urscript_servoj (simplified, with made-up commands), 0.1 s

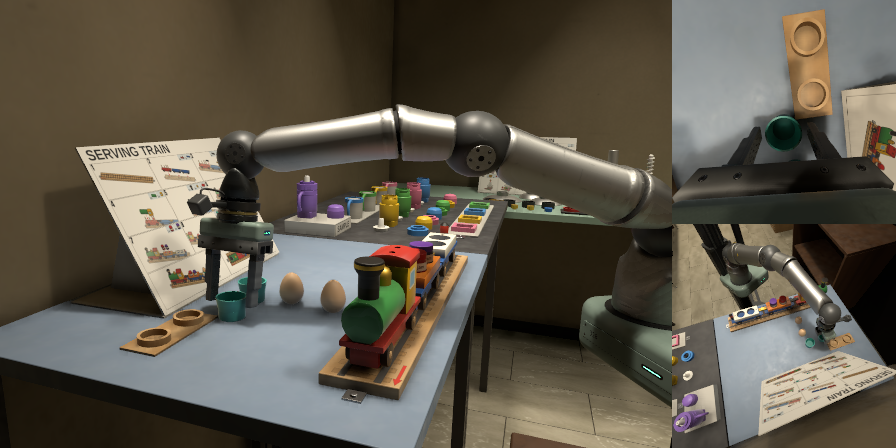R joints -2 65 -26 38 33 78 108, 774 -44 35, 10 14 -99, 83 -55 0, 65. Torso joints 394. Camera 742 759 318, -16 -97 -20, -99 16 1
servoj([-0.0370, 1.1264, -0.4603, 0.6586, 0.5827, 1.3573, 1.8826])
rq_move(105)
set_torso([0.394])

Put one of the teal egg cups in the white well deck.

servoj([-0.0330, 1.1255, -0.4554, 0.6602, 0.5874, 1.3568, 1.8793])
rq_move(149)
